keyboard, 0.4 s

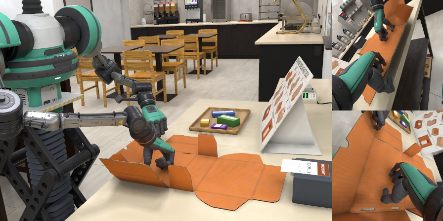R -57 496 997, -7 99 -7, 67 10 74, 26, tips 16 18 106, 17 74 106, 6 44 75, -10 40 66, -21 39 60. L -72 481 1228, 7 99 -13, -36 15 92, 27, tips 16 -18 107, 16 -76 108, 6 -44 75, -10 -40 66, -22 -40 60. Base. Camera 495, -2 28 96, 100 5 0

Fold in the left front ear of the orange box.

R> z7 L> a1 s1 x1
